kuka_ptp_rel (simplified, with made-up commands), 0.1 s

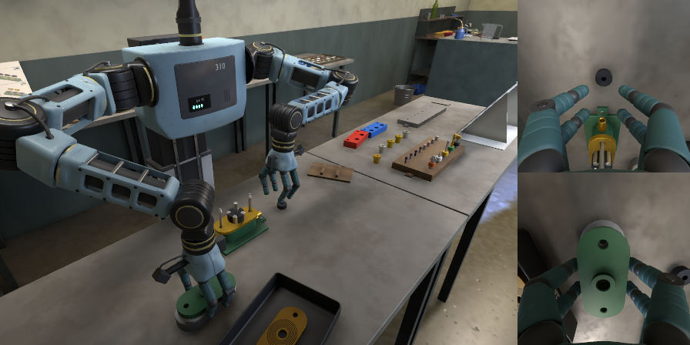R joints 94 61 -116 105 -94 68 47, 450 -286 33, 0 0 -100, -100 3 0, 54, tips 19 -36 131, 19 35 131, -19 35 131, -19 -36 131. L joints 71 38 -90 126 -109 83 87, 329 56 65, 0 -11 -99, 100 -2 0, 38, tips 19 27 131, 19 -27 131, -19 -27 131, -19 27 131. Torso joints 735. Base. Camera 834 -503 554, -63 60 -49, 70 72 -2

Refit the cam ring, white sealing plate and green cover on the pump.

R: GRIP(36.9)
L: GRIP(37.9)
